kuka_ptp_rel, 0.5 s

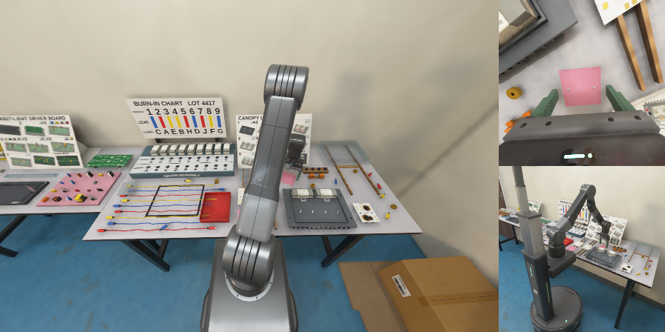R joints 18 52 87 0 42 6, 526 -217 25, 0 1 -100, 40 91 0, 92. Torso joints 465. Base. Head 0 45. Camera -86 -1 709, 71 0 -71, 0 -100 0

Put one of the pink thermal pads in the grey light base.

PTP_REL {A1 0.05, A2 1.33, A3 0.11, A4 -0.09, A5 -1.42, A6 0.00}
GRIP(73.9)
